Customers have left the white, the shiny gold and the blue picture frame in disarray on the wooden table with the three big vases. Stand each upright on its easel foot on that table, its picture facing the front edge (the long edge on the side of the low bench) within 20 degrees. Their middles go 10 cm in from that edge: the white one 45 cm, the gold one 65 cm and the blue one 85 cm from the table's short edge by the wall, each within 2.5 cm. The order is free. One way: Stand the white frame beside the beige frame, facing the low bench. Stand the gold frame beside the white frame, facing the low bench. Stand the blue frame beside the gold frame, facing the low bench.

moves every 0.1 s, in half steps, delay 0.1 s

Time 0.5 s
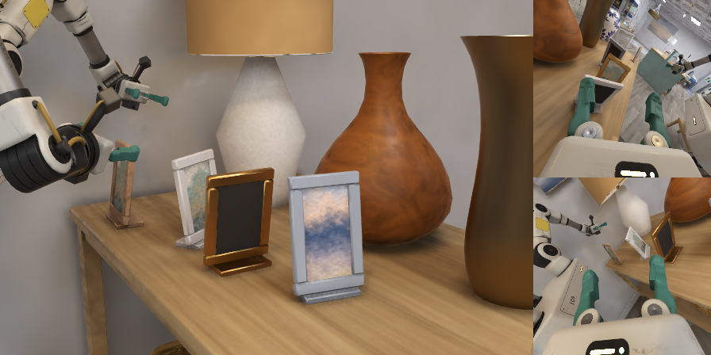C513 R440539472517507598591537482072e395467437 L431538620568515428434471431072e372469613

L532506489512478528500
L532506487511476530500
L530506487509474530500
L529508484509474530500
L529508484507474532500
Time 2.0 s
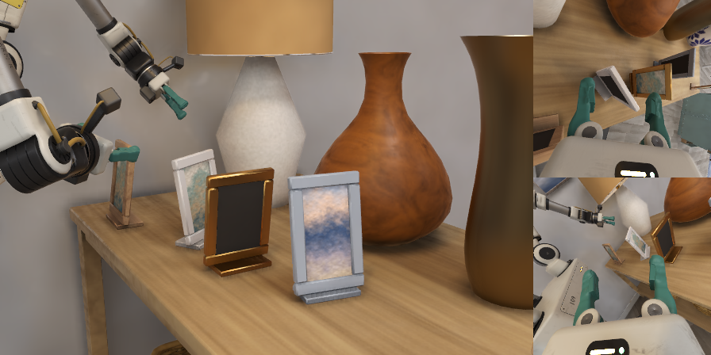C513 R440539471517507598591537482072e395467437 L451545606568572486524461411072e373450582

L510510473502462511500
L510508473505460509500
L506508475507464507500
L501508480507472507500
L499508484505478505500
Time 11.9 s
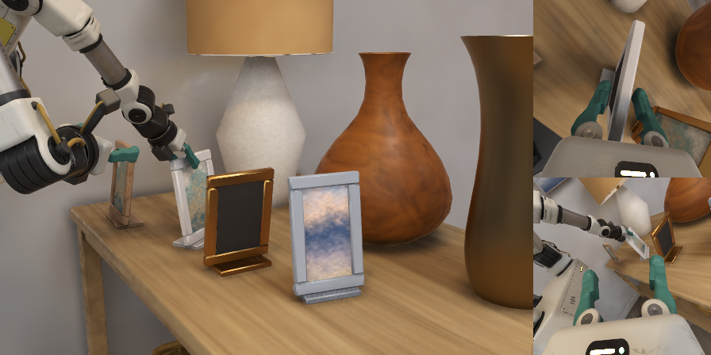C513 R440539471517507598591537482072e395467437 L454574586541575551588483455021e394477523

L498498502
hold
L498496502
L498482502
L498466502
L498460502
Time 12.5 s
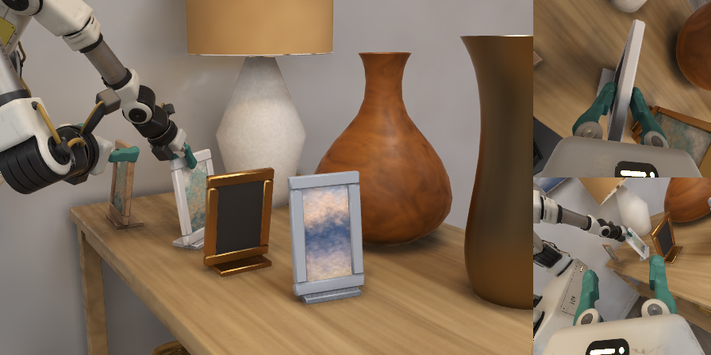C513 R440539471517507598591538482072e395467437 L454572586541576551588484455015e392475523

L496462501
L498476502
L500488502
hold
hold
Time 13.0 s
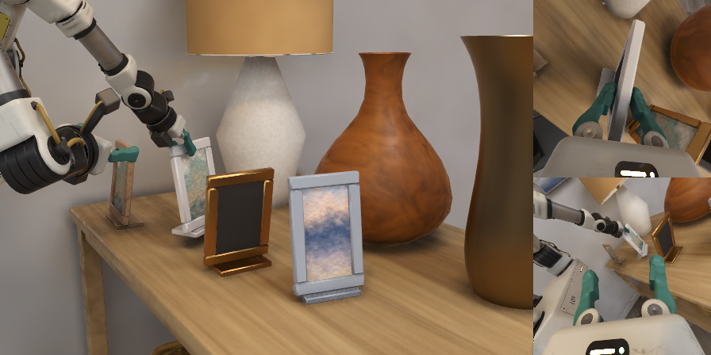C513 R440539471517507598591537482072e395467437 L454566586541576551588484455015e390472524

hold
L494496501500506498500
L493496503500514498500
L491496505500522500500
L489496504500528500500
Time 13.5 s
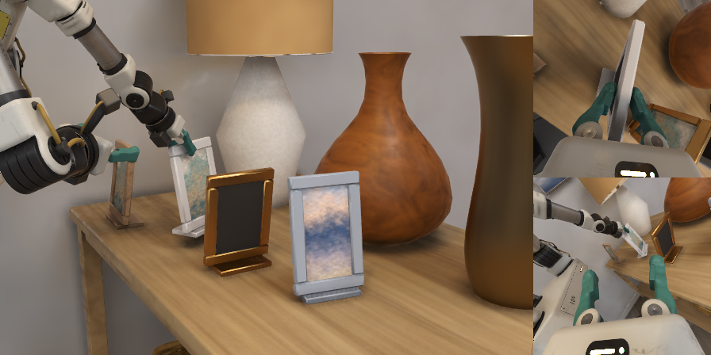C513 R440539471517507598591537482072e395467437 L454566586544575549584483449015e390469527

L487496504500534500500
L485496504500538500500
L485494506500540500500
L487494506500540500500e503468571
L489496504500540500500e503474567
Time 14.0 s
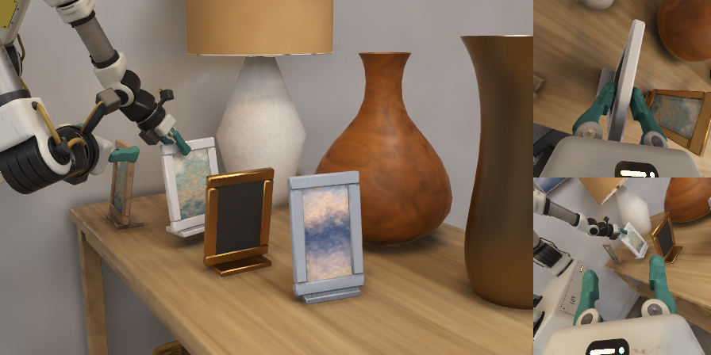C513 R440539471517507598591537482072e395467437 L451565587557575532564483425015e390460542

L489496504500540500500
L487496506500540500500
L487494506500538500500
L487496506500540500500
L489496506500540498500
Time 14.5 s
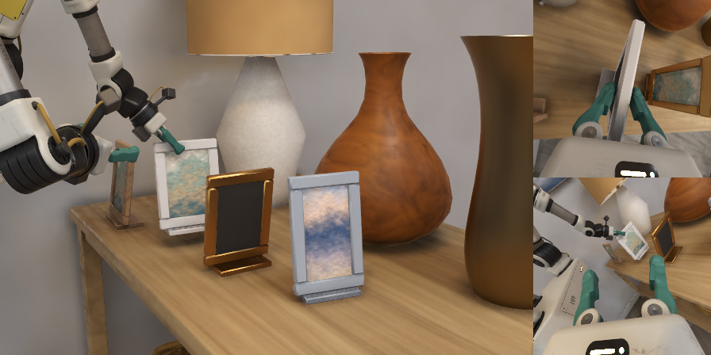C513 R440539471517507598591537482072e395467437 L449565587564576510535483408015e391456555

L489496506500540498500
L489496504500540500500
L489496504500540500500
L491496505500540498500
L491496503500540498500
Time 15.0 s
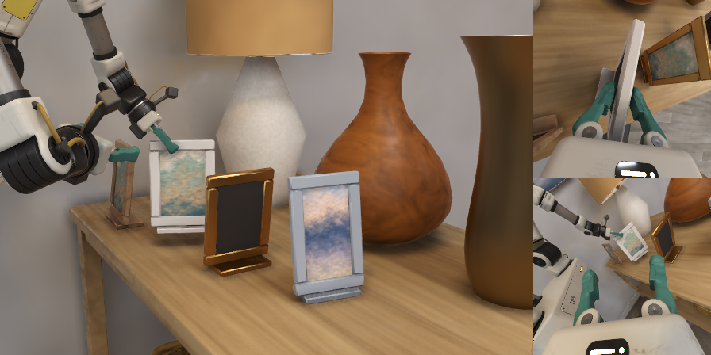C513 R440539471517507598591537482072e395467437 L447565588564576487500483402015e393457562

L489496502500540498500
L490496500500540498500
L490498500500540500500
L490496500500540500500
L490498500500540498500
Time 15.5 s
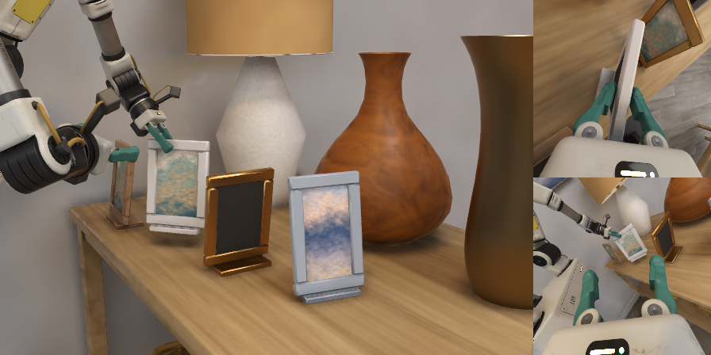C513 R440539471517507598591537482072e395467437 L444565588555576465465482408015e398461566

L490498498500540498500
L488498496500540498500
L485496496500540498500
L485498494500538498500
L483500493500538500500
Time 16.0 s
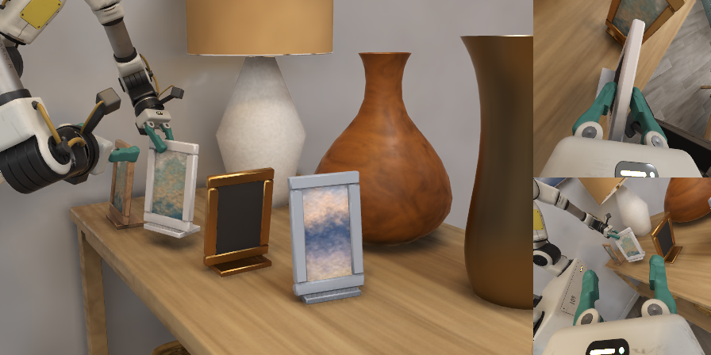C513 R440539471517507598591537482072e395467437 L442564587540576448435483426015e402464569

L481500491498536500500
L481500493498530500500
L481502493498524498500
L483510493500518498500
L485520494500512500500
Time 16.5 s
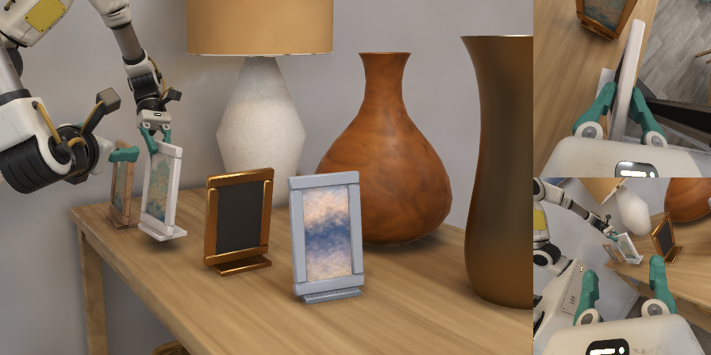C513 R440539471517507598591537482072e395467437 L438566585524575439417483446015e405467570

L490528496
L496530499498504500500
L498526502
L496520501500500500540
L496510501500500500540
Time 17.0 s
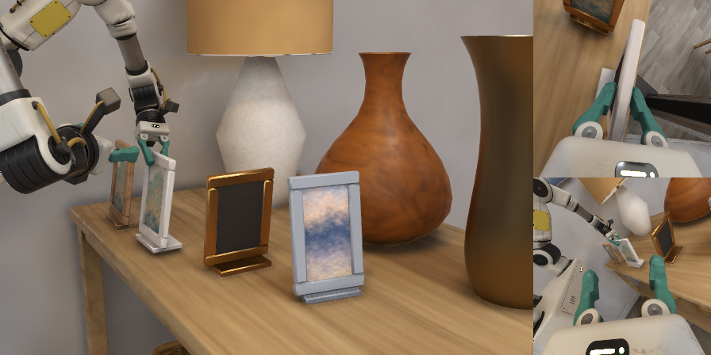C513 R440539471517507598591538482072e395467437 L437573584521575438415483450015e409472572

L496502499500500500540
L498502502500500502540
L498502502500500502540
L498498502500500500538e503504494
hold
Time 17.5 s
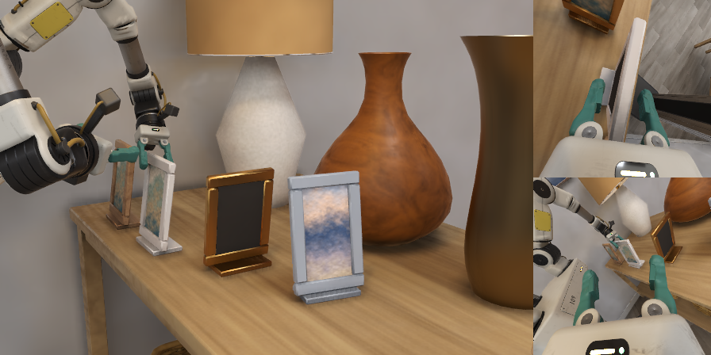C513 R440539471517507598591537482072e395467437 L436574585521576438415482450060e409473571

hold
hold
hold
R510494512496504501500 L497486506
R525488524490506500500 L498468512
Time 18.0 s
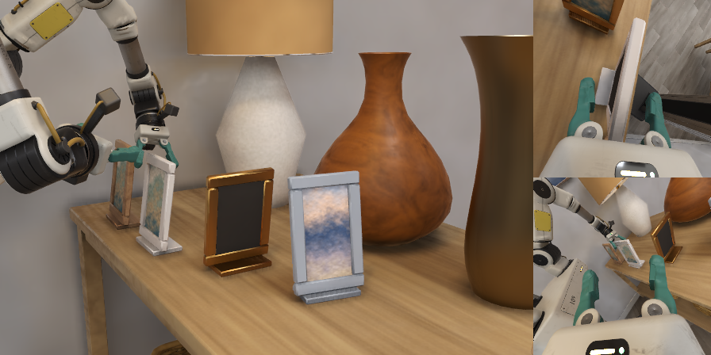C513 R441539472518508598591538480072e395466438 L436573585521576438415483450072e409472571

R540482541482510501500 L497450518
R550480553477516504500 L498436524
R560480566473520506500 L504426527498496498500
R565484575468522507500 L512420528499492494500
R566492583467524507500 L521428524500486490500
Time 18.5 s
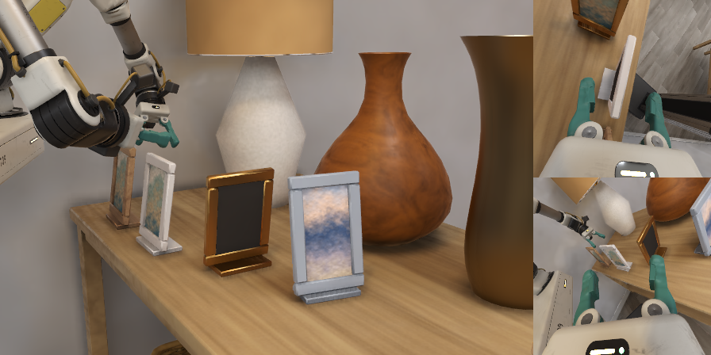C513 R454535486529528591585535462072e393457451 L437557590524575439416484448072e401464570

R563500585468526507500 L528440517498482486500
R559508590470528507500 L534454514499478484500
R554516594470530507500 L536462514499476482500
R549528597473532506500 L534472514499476482500
R543536598477532506500 L529480511501480484500
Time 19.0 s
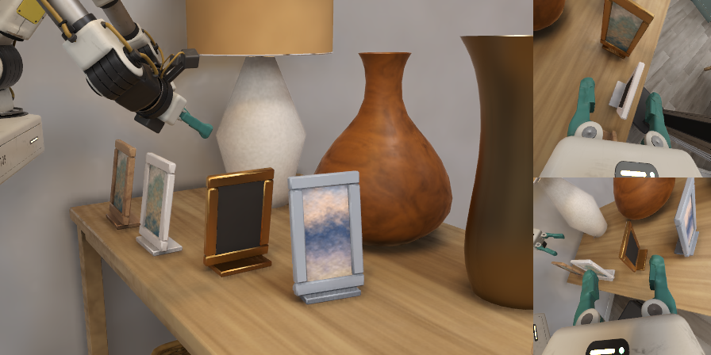C513 R469538509546551572571527435072e393453464 L446546594545570444426495433072e394458570

R535544597479532505500 L521488507500484488500
R528548592481530503500 L515492504500490490500
R515550581485526504500 L508494503501494494500
R507546568488522502500 L502496500500498498500
R504536551490516500500e515512585
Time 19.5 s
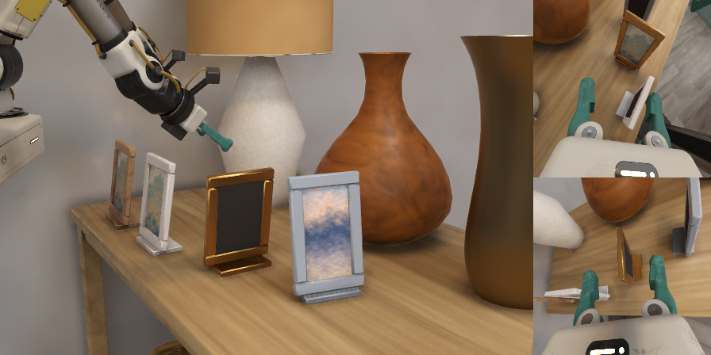C513 R476550530558562553553520418072e403457477 L450544596554567449431500427072e393457571

R503524535492512499500e503510571
R501510516e499506542
R499502504
hold
hold
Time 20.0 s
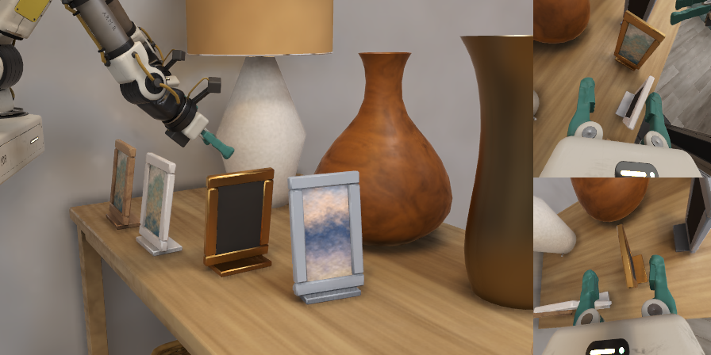C513 R477553535561564547549517415072e403458487 L450544596554567449431500427072e393457571

hold
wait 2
L497498495
R496498497
hold
L498498498
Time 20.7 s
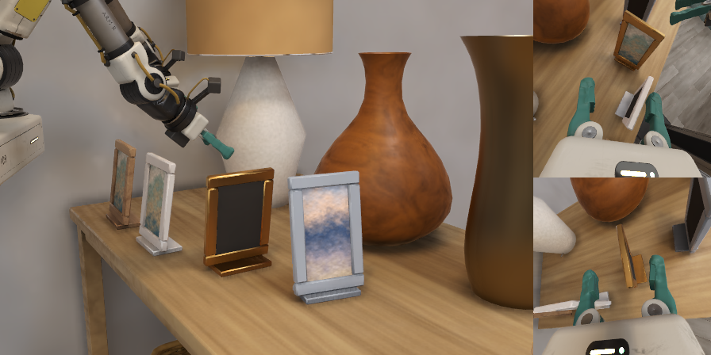C513 R477553535561564547549517414072e403458487 L450544595554567449431500427072e393457570

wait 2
R504514503
R509532509e522522530
R514554516500502502500e531536549
R515566521e533546558
R515566521e532550556
